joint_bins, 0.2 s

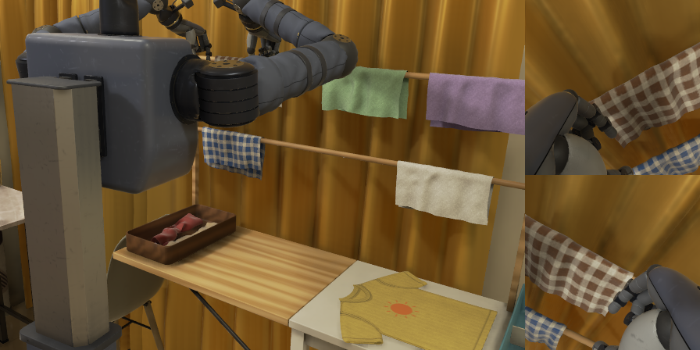R joints 99 18 -70 91 55 -91 76, 614 2 574, 20 18 -96, 98 -11 18, 21, tips 15 22 124, 15 72 125, 6 43 74, -10 40 66, -22 39 60. L joints 102 50 -76 93 77 -67 42, 637 205 574, 18 -23 -96, -97 11 -21, 21, tips 16 -21 125, 15 -72 126, 6 -43 74, -10 -40 67, -21 -39 60. Torso joints 863. Base. Camera -715 -689 680, 86 43 -28, 46 -89 4

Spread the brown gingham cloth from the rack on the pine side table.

133 121 132 103 136 130 113 56 128 128 128 128 128 128 128 128 128 128 128 128 128 128 128 133 115 130 105 134 122 117 56 128 128 128 128 128 128 128 128 128 128 128 128 128 128 128 128 128 128 128
